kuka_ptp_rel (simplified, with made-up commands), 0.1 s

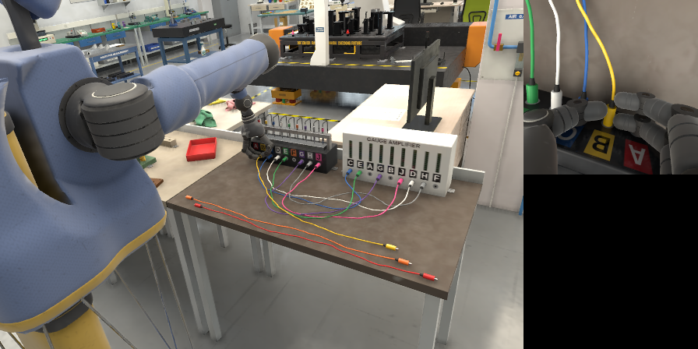R joints 93 -3 -121 62 -71 9 57, 902 74 36, 7 -18 -98, -15 97 -19, 7, tips 0 -16 158, 15 14 159, -15 14 160. Torso joints 790. Base. Camera -346 -898 779, 70 55 -47, 57 -81 -10

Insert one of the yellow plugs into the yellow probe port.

PTP_REL {A1 0.02, A2 0.03, A3 0.01, A4 0.08, A5 0.01, A6 -0.03, A7 0.05}
GRIP(15.8)
